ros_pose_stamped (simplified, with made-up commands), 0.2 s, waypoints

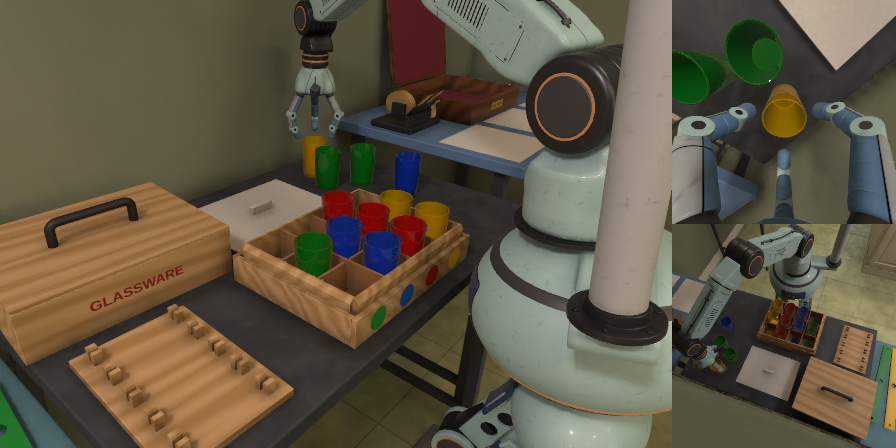R 557 -332 113, 0 0 -100, 100 -1 0, 72, tips 0 -44 147, 38 22 147, -37 22 146. Base. Camera -26 707 482, 40 -79 -46, -89 -46 3
pose: {position: {x: 0.5575, y: -0.3315, z: 0.1131}, orientation: {x: -0.709, y: -0.705, z: 0.000, w: 0.001}}
gripper: {position: 0.0715}
thumb: {thumb_x: 0.0000, thumb_y: -0.0440, thumb_z: 0.1465}
index: {index_x: 0.0382, index_y: 0.0219, index_z: 0.1466}
middle: {middle_x: -0.0375, middle_y: 0.0216, middle_z: 0.1460}
base: {forward: 0.0000, left: 0.0000, turn_left: 0.000}

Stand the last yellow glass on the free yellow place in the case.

pose: {position: {x: 0.5576, y: -0.3313, z: 0.1106}, orientation: {x: -0.709, y: -0.705, z: 0.000, w: -0.001}}
gripper: {position: 0.0716}
thumb: {thumb_x: 0.0000, thumb_y: -0.0438, thumb_z: 0.1465}
index: {index_x: 0.0388, index_y: 0.0224, index_z: 0.1466}
middle: {middle_x: -0.0378, middle_y: 0.0217, middle_z: 0.1461}
